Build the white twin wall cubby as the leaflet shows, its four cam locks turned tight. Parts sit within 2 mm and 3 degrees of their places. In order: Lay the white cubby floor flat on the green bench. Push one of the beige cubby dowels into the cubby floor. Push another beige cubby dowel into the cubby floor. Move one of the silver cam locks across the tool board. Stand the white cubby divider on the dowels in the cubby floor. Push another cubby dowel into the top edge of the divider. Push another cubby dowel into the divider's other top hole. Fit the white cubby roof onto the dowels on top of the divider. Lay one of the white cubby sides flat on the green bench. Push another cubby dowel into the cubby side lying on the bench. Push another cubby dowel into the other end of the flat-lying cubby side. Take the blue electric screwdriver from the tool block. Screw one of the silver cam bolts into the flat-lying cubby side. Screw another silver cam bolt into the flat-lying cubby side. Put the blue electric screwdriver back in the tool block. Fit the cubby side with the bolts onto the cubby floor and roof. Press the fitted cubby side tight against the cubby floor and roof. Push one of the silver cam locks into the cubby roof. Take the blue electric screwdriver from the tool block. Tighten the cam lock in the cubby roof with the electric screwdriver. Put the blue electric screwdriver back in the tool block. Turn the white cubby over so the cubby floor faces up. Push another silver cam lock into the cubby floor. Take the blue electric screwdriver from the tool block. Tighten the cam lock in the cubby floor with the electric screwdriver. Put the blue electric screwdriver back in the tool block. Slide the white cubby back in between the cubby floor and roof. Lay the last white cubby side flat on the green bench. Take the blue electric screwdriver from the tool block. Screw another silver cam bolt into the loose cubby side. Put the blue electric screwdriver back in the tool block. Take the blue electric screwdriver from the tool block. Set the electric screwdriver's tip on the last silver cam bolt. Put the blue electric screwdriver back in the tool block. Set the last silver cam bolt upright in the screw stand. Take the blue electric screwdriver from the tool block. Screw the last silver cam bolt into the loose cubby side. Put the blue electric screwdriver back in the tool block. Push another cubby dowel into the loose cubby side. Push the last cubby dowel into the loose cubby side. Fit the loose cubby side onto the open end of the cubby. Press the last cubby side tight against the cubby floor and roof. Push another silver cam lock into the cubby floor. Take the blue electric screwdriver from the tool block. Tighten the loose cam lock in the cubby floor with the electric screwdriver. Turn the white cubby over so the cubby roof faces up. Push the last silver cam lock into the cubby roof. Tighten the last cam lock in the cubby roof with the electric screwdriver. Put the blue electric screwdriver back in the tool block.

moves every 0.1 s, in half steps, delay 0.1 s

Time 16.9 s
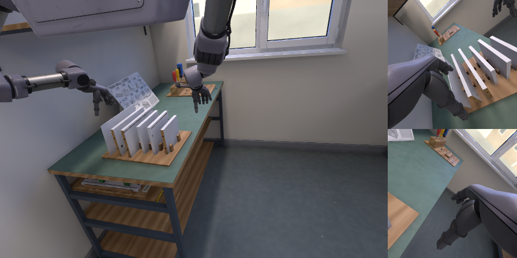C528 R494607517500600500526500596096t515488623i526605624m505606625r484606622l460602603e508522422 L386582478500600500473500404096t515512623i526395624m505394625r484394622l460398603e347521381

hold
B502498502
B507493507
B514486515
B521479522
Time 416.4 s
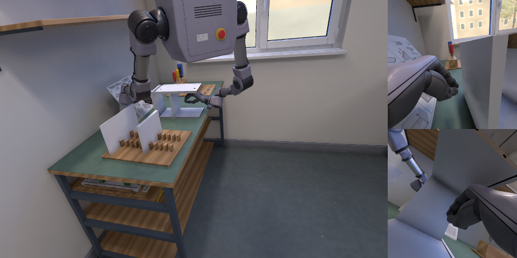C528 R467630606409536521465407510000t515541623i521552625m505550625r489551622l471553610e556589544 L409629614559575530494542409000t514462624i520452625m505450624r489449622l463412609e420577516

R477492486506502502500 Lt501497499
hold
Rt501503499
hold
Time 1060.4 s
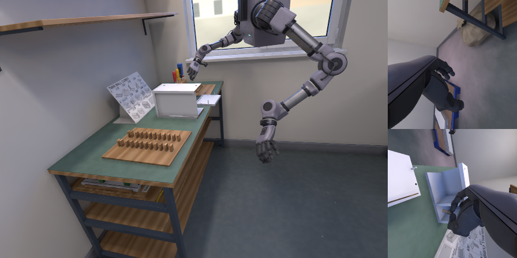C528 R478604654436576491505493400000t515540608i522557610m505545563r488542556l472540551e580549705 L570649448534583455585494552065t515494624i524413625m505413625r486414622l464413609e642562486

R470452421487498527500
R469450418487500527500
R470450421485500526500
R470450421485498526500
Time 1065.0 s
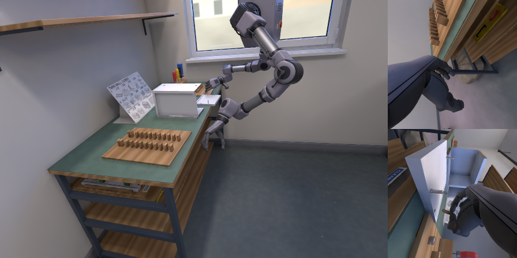C528 R507639679416548523462477410000t515540608i522557610m505545563r488542556l472540551e621590652 L509649475507583444600494502065t515494624i524413625m505413625r486414622l464413609e590562472

R501506503
R501512503
R501516503
R499514502
R499510502
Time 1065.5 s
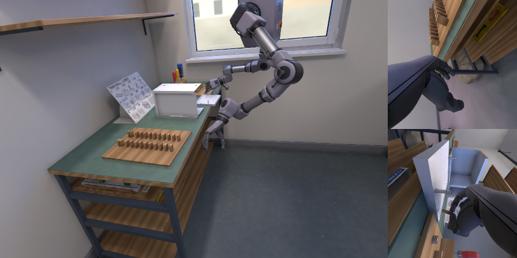C528 R507642679416548523462477410000t515540608i522557610m505545563r488542556l472540551e619590653 L509649475507583444600494502065t515494624i524413625m505413625r486414622l464413609e590562472

R499508502
R502508501
R500506500
R503504499
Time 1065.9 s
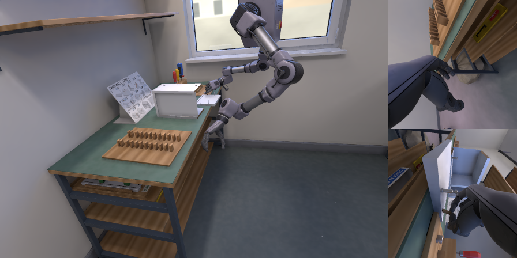C528 R507644679416548523462477410000t515540608i522557610m505545563r488542556l472540551e619590653 L509649475507583444600494502065t515494624i524413625m505413625r486414622l464413609e590562472

R503504499
R505504498
R505504498
hold
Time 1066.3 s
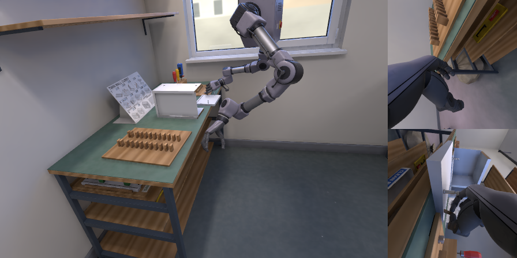C528 R508644679416548523462477410000t515540608i522557610m505545563r488542556l472540551e619590653 L509649475507583444600494502065t515494624i524413625m505413625r486414622l464413609e590562472

hold
Rt502507496i499492494r500501500l500501500
hold
hold
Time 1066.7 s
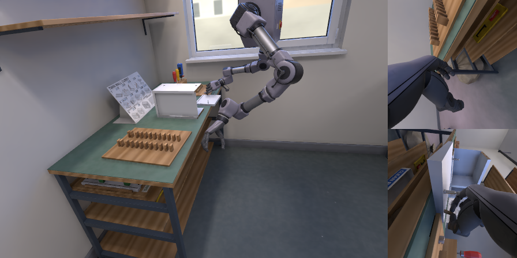C528 R508645679416548523462477410000t515540608i522557609m505545563r488543556l472540551e619590653 L509649475507583444600494502065t515494624i524413625m505413625r486414622l464413609e590562472

R504502500499500502500t502505498i499493496
R507502499500500504500t502504499i499494497
R510504498502500505500t502503499i500495497
R510504496502500505500t502502499i500496498m500500501r500500501
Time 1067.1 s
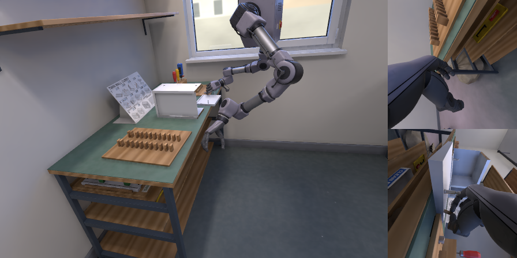C528 R509645679415546523463477410000t515540609i522557609m505545563r488543556l472540551e620590653 L509649475507583444600494502065t515494624i524413625m505413625r486414622l464413609e590562472

R510504496502500505500i500497498m500500502r500499501l500499501
R508502497502500505500i500498499m500500503r500499502l500499502
Rt501503498i500499500r500499502
Rt499502499m500499502r500499502l500499502
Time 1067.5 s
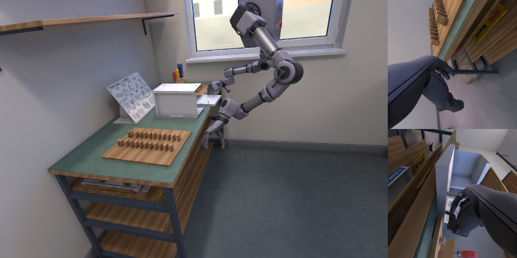C528 R511645678413543524463477410000t517541608i522554608m505544565r488542557l472540552e622589653 L509649475507583444600494502065t515494624i524413625m505413625r486414622l464413609e590562472

Rm500499502r500499502
Rt499500501i500501502m500499509r500498508l501498506
Rt500502501i500497502m500500508
Ri500496501l500499505
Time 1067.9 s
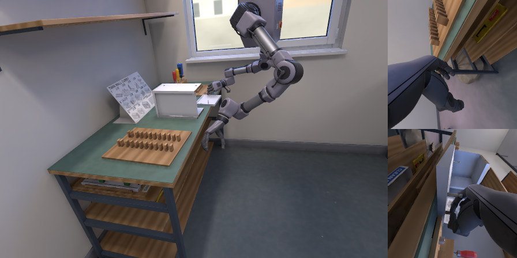C528 R511645678413543524463477410000t515542608i522555609m505543571r489540563l473538556e622589653 L509649475507583444600494502065t515494624i524413625m505413625r486414622l464413609e590562472

Rt500499500i500497500
Rt500494499i500503499
Rt500490500i501507499
Rt500491500i501509500
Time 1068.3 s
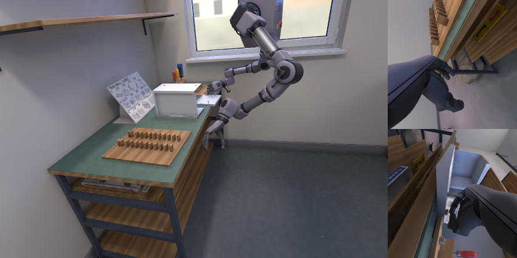C528 R511645678413543524463477410000t515539608i521554610m505544574r489540566l473537560e622589653 L509649475507583444600494502065t515494624i524413625m505413625r486414622l464413609e590562472

hold
Ri500503500
hold
hold
